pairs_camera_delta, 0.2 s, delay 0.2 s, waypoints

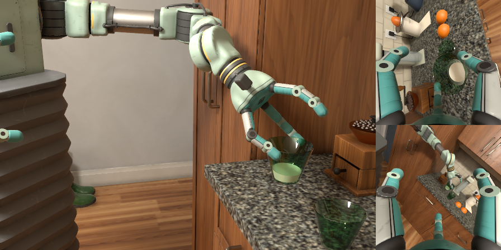R -285 -58 637, 76 -13 64, 65 14 -75, 142, tips 0 -82 147, 71 41 147, -71 41 147. L 193 21 764, 61 73 -31, -79 52 -33, 105, tips 0 51 149, 62 -36 146, -50 -31 148. Camera 437, 1 -95 -31

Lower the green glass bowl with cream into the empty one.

R: position x=+0 y=+0 z=-1 rotation rx=-0.1 ry=+0.0 rz=-0.1 | L: position x=+49 y=+7 z=-51 rotation rx=+0.1 ry=-3.3 rz=-1.0 grip=-14 thumb thumb_x=+0 thumb_y=-9 thumb_z=-1 index index_x=+1 index_y=+0 index_z=+0 middle middle_x=+8 middle_y=+8 middle_z=+0
